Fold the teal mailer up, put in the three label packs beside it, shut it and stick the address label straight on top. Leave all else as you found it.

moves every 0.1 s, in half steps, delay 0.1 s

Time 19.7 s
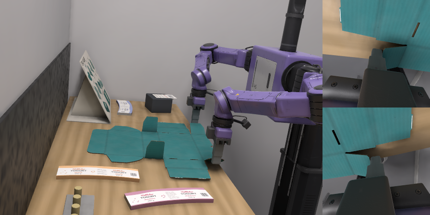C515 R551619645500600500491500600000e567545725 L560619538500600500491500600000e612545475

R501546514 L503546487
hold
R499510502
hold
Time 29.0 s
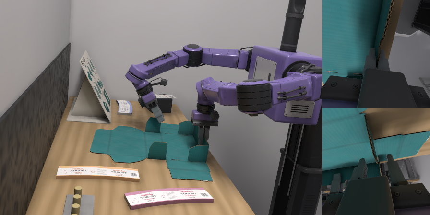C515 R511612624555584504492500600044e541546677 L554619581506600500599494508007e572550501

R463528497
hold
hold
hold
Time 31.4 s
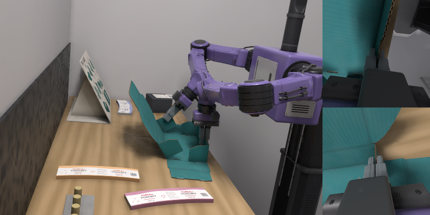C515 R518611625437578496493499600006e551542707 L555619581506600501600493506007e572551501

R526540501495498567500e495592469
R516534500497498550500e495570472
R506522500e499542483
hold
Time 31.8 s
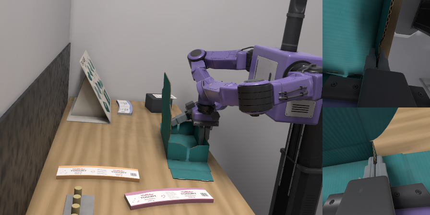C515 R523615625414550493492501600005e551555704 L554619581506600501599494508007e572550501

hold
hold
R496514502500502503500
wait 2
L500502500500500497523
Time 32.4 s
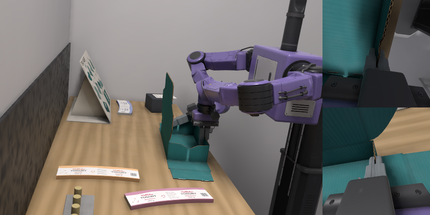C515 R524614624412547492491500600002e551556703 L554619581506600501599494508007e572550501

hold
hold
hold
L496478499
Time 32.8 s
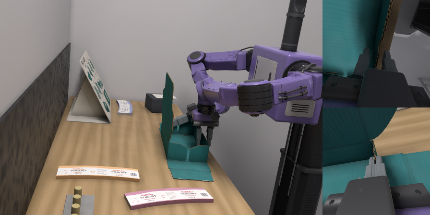C515 R524614624412547492491500600002e551556703 L554620581507600501599493508030e572550501

L493440499e498468499
L492404485500494500500e509444484
L493388465499482502500e527434465
L493402438497464503500e547436448
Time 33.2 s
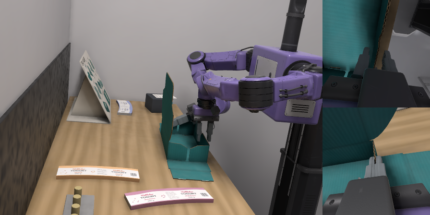C515 R524614624412547492491500600002e551556703 L554612581507600501599493509030e572546500

L493432417497446503500e565454437
L490462404497430503500e577470432
L488484400497422503500e581484437
L487496399499420504500e585494441
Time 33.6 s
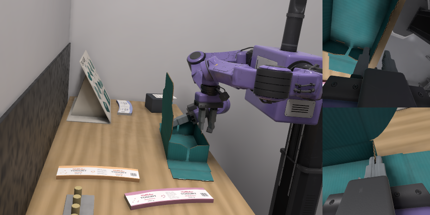C515 R524614624412547492491500600002e551556703 L553599569504600502594495534030e581538491

L484500399499420504500e587502445
L482504395503420503470
L478506391506420500500
L475510386511422496500
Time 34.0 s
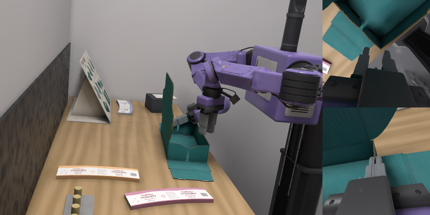C515 R524614624412547492491500600002e551556703 L551598553501600503570497572028e596537481

L472514383517424496500
L473522381525426493500
L471530380533430492500
R497514503497502503500 L472546383543436490500
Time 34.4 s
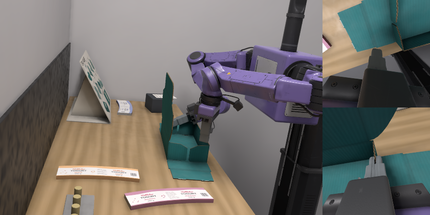C515 R524614624412547492491500600002e551556703 L547600534500599512532489594000e612540475

R498514506490502502500 L472562389550444491500
R496514507483502501500 L477590417546456492500
R496514510479502500500 L481616457532472496500
R496514510482502500500 L489612491517484499500
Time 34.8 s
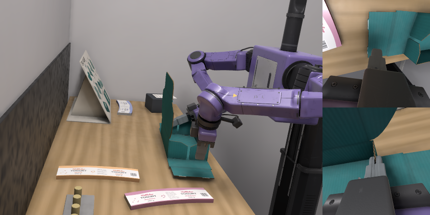C515 R524614625412547490491504600002e551555704 L543609516498593537499463593000e623543474

L493578508506494500500
hold
hold
hold
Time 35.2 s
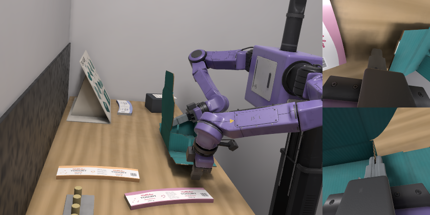C515 R524614626412546486491512599002e553554707 L541623515496590544492456589000e620545474

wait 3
L497500500
hold
hold
L496486523504500498500
R496514502500502503500 L495468543508500499500
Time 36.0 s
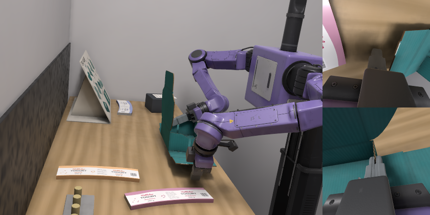C515 R524614626412546486491512599002e553554707 L541624515496590544492456590000e620545474

R497514500506502502500 L495454551510500501500
R496514499513502503500 L495448549511500502500
R496514499517502504500 L496446557
R496514499517502504500 L493446573506500500500
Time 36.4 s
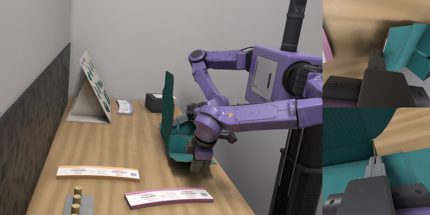C515 R524614625412546488491509599002e552555706 L541617521495588548492452587000e621545474

R494514500512502505500 L489448589
Re495514485 L490450597498500499512e464496505
L490450600489500498500
R495514503500500503500 L490452603479502497538
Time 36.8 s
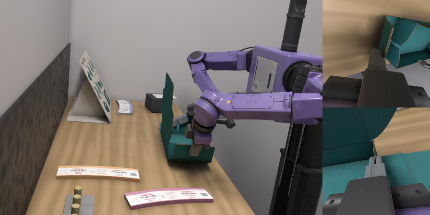C515 R524614625412547492491501600002e551556704 L540608532495587549492451587002e618543474

L488460590470500498500
L490474573467500498523
L491496566470500498500
L492516562476500498500e422490533
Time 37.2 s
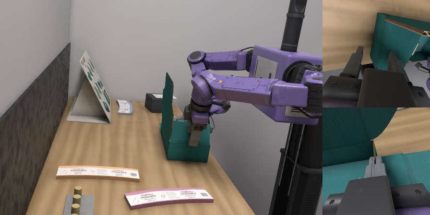C515 R524614625412547492491501600002e551556704 L538602548497593536492464593062e606540477

L494540556480500499500e429496534
L494556547482500500500e434506533
L491564529475498513500e450504528
L485562514468498528494e461504524
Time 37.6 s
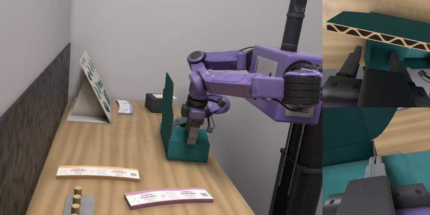C515 R524614625412547492491501600002e551556703 L537606557497597523491477597062e594538482

L479556500461496548500e472508518
L471548494459494563494e474518517
L465540491470494572500
L465538491483496572490
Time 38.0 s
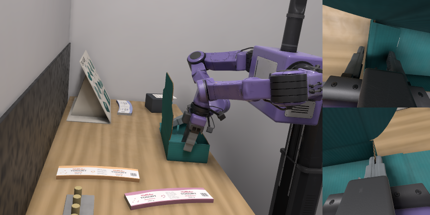C515 R524614625412547492491501600002e551556703 L535615558476597503492495600050e588539486

L472530486492498559500
L482520481497500540481
L490512481497500521500
L495510485498498509490
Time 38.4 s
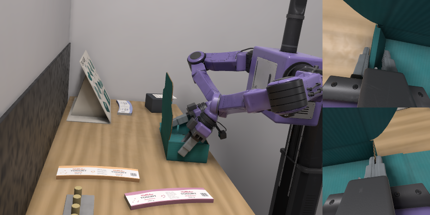C515 R524614625412547492491501600002e551556704 L531619556444583496492500600027e589545485

L496510480496498502490
L497510476496496499490
L497508473493496499490
L497506473491496498491
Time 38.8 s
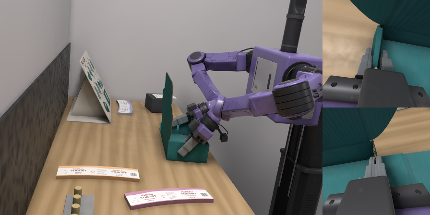C515 R524614625412547492492501600002e551556704 L531619555440580498493497600019e592545483

L497506473491498498492
L497504473494498498492
L497504476494498498493
hold
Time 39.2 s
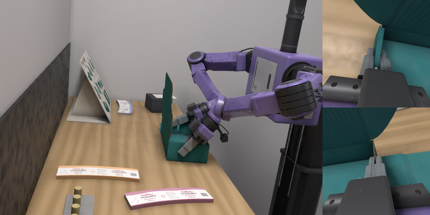C515 R524614624412547491490501600002e551556704 L531619554441581497492497600014e594545482

L496504483
hold
hold
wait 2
L495518496498498499508
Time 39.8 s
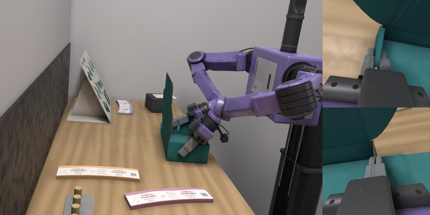C515 R524614624412546490489501599002e551556703 L531619553441581496492499600013e594545482

L495530503
L495540506
L496544505497498497508
L496540505
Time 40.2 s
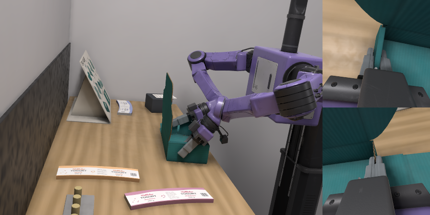C515 R524614624412546490489501599002e551556704 L531620553440580495491499600015e592545483

L496532505
hold
L495528503499498502500
R492514509 L495526503
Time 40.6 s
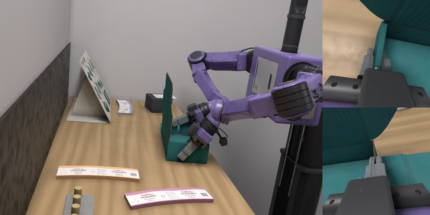C515 R524614624412546490490501599002e551556704 L531623553442581496492500600015e591546484

hold
hold
L495528503
R491514508 L495530503
hold
hold
L493530502
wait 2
L493514502499498504490
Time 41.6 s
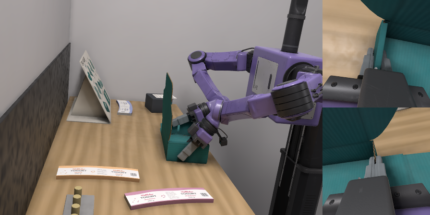C515 R524614624412546491490501599002e551556704 L531623553443582496492500600014e591546484

L493500502499498504510
L495486503499498504508
L495478503
L494480500497498503500
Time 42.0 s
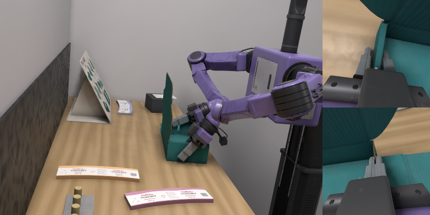C515 R524614624412546491490501599002e551556704 L531622553442582496492499600022e591546484

hold
hold
hold
L498502499500500500478
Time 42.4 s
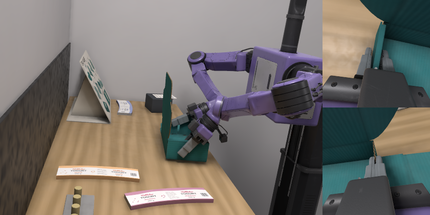C515 R524614625412546491490502600002e551556704 L530620553441581495491500600022e591545484

hold
hold
hold
hold
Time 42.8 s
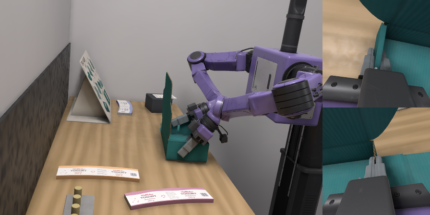C515 R524614625412546491490502600002e551556704 L530620553441581495492500600013e592545484

hold
L496514502500498500508
L496526502
L497532500
L499532502
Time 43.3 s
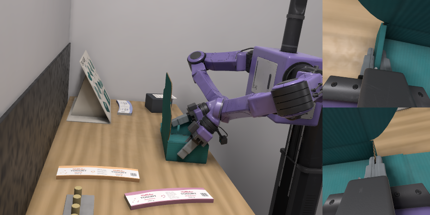C515 R524614624412546491490500600002e551556704 L530621553441580495492500600014e591545484

L499534502501498498508
L497532500
hold
hold
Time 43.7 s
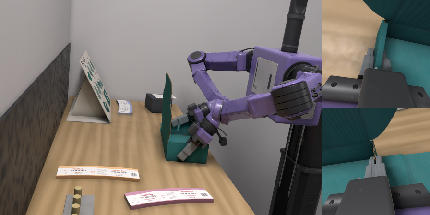C515 R524614624412546491490501600002e551556704 L531623553442581496492500600014e591546484

L494524500
hold
hold
R492512506 L494512500499498504490
R492508506500502503528 L494504500
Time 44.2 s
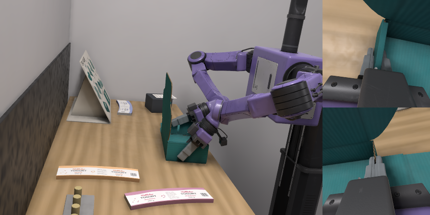C515 R524614624412546491490501600002e551556704 L531623553443582496492499600014e591545484

L494502500
L494502500499498504500
hold
R493504505501502498500
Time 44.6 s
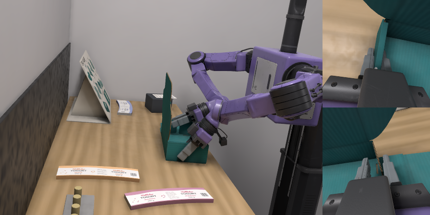C515 R524614625412546492491501600030e551556704 L531623553443582496492500600013e591545484

R495490503505500476500
R496472502508500448500
R502452501509498431500 L497502500
R513442503507498424500
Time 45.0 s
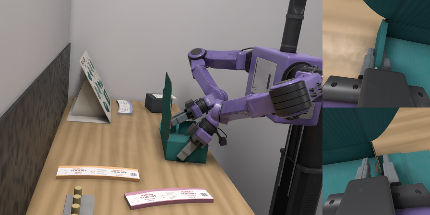C515 R523612625420560493492500600030e551552706 L530623553442582495492500600013e591545484

R518438510506498423500e525426535
R520440523503498423500e533442539
R521450552499498428500e554466566
R520462586492496433500e582492589
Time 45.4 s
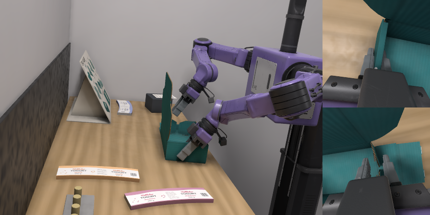C515 R526601629457590495490501600030e557537714 L530623553442581495492500600013e591545484

R516482617485494444500
R511500634478494455470
R504522639472494462500
R498540633463494466500
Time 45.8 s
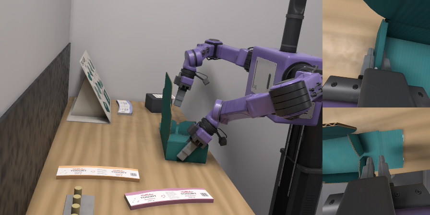C515 R528599645481597486489512599000e571539727 L530623553442581495492500600013e591545484

R495564620456494465500
R493586597454496468500
R496610557464496477500 L498502499505498504500
R497620519478498486500 L497502497510498504500e520510489
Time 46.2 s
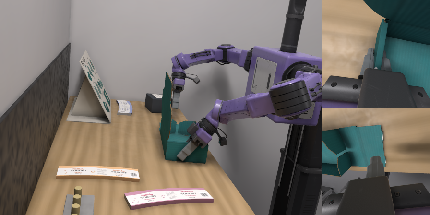C515 R528610664501593462491537592000e590544737 L530623553442581495492500600013e591545484

R501594496 L498502496515498505500
R502554491 L498502496516500503500
L498502496513500503500
hold
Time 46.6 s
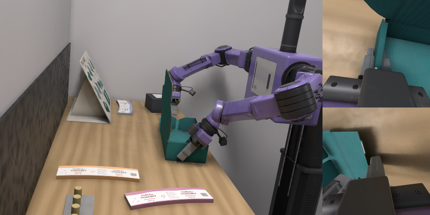C515 R528624664505590456492544589000e588547737 L530623553442581501491492599013e594546482

hold
hold
hold
hold
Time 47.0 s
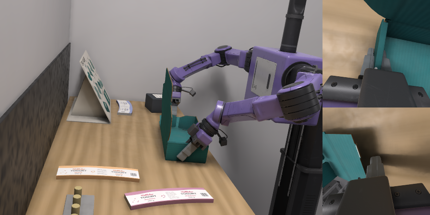C515 R528624665505590456492544590000e588547737 L530623553442581502491491599013e595546481

R499494483496502502500
R498486466492502501500
R498470459490502499500 L496502499495500503500
R500458460489500498500 L493502499490500502500
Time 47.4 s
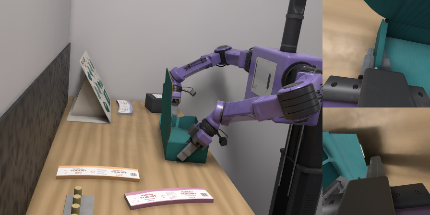C515 R528623662504589454492546588000e588547736 L530623553442581502491491599013e595546481

R503446460 L490502499485502503500
R505444451 L487502502485502503500
R506448441497500500500
R504454435
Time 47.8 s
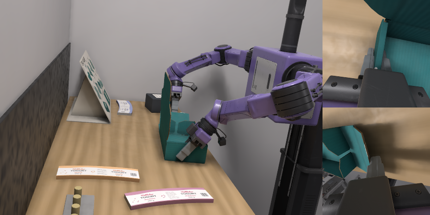C515 R528614655504587451493550587000e587546736 L529623553442582496492500600013e592546484

R506460426e465496483
R507462421500500500512e453496481
R507458416510500501500e438490468
R509456407521500500540e419476453
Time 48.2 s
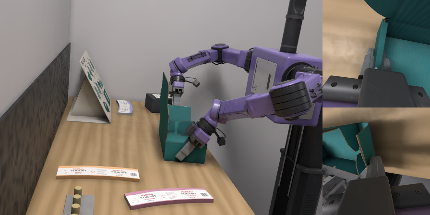C515 R529607644504587451493549587011e582544734 L529623553443582495492500600013e591546484

R507460416533500502500e406470437
R505474427534500503523e410462430
R504494437531500503500e420468431
R504516440524500502500e428480430
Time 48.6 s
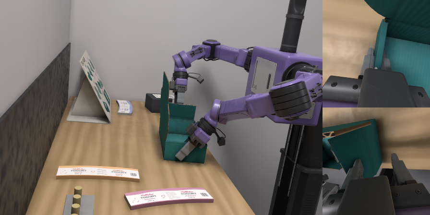C515 R530602631503594466492534594062e568540725 L529623553442582496492500600013e591546484

R505538446520500501500
R504556453517500504500
R496564470522500517500
R491562487527502534494
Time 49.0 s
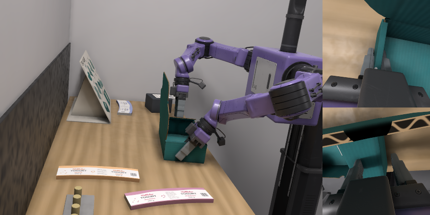C515 R530607622501598478492522597062e557538714 L529623553442582495492500600013e591546484

R481554497529504555500e466494447
R473548503528506569493e469498450
R468540504518506577500e474510459
R466536505507504575490
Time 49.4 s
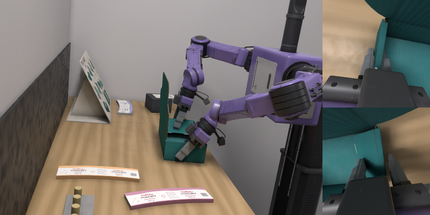C515 R527617622467594496491502600050e550537703 L529623553443582495492500600013e590546484

R472526508499502560500
R481518516496500539482
R489510519497500521500
R493508520501500508490
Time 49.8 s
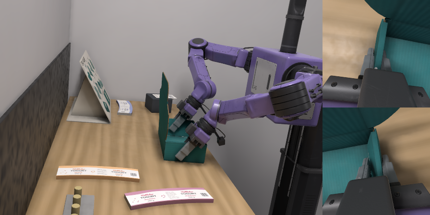C515 R524620622444582494491501600026e549540702 L529623553443582495492500600013e591546484

R492508522503502503490
R492508525506502500490
R492506525507502501490
R492504525508502499492
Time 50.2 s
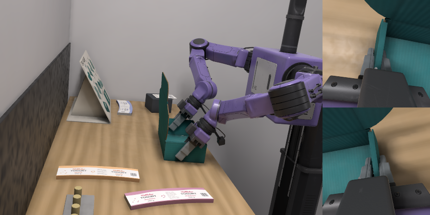C515 R524619624442581492491503599016e551540705 L529623554443582495491500600013e590546485

R493502526507502501492
R493502526506502500492
R494502522506502500493
hold
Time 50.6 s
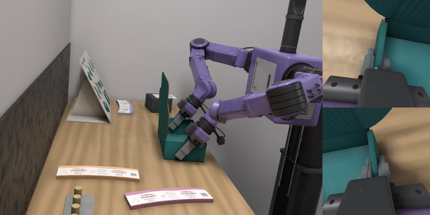C515 R523619626441581493491503600014e551540706 L529623555442582495491500600013e589546485

hold
hold
hold
hold
R498516506504502498508
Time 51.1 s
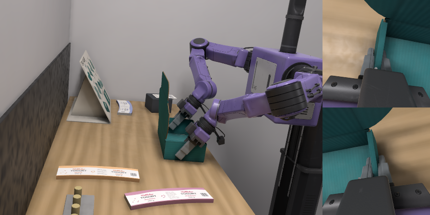C515 R523619626441580494491501600013e551540706 L529623555442581495491500600013e589546485

R497530497
R498538496
R498542499501502498508
R497538503
